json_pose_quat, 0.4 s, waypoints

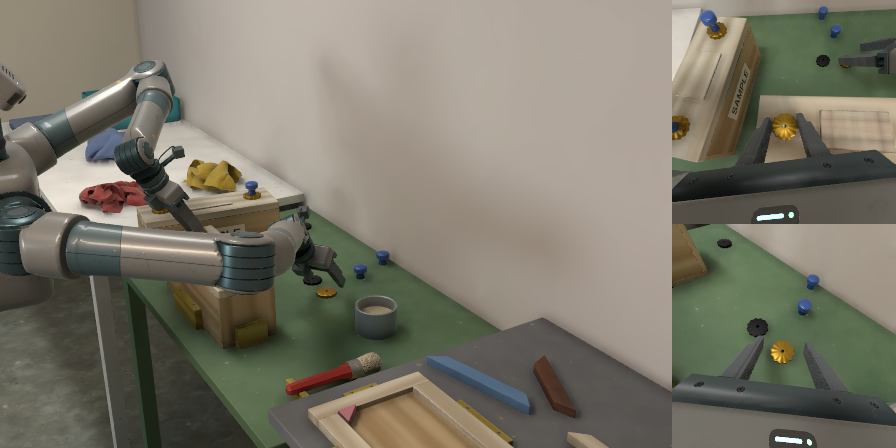R 741 -115 46, 53 44 -72, 64 -77 0, 75. L 481 63 157, 52 14 -84, 25 -97 0, 47. Base. Camera 1 -1757 912, 39 84 -37, 90 -43 -2
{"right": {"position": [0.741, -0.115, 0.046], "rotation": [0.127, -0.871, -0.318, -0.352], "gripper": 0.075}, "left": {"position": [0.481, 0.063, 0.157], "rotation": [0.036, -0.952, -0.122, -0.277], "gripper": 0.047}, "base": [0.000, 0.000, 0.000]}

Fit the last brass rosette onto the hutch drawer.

{"right": {"position": [0.747, -0.111, 0.019], "rotation": [0.126, -0.871, -0.317, -0.353]}, "left": {"position": [0.481, 0.063, 0.155], "rotation": [0.035, -0.953, -0.122, -0.275], "gripper": 0.037}, "base": [0.000, 0.001, 0.000]}
